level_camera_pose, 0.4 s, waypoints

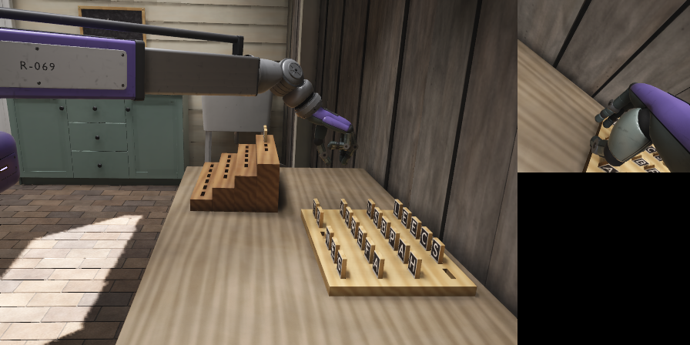R 190 255 975, 11 99 1, 99 -11 6, 21, tips 15 29 122, 24 65 123, 6 66 123, -9 31 78, -18 32 70. Base. Camera 382, 1 29 96, 100 -3 0
R548564494511599501599489506021t500500500i500500500m500500500r500500500l500500500 B500500500

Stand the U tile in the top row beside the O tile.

R565574473511599501599489505021r500500499l500500501
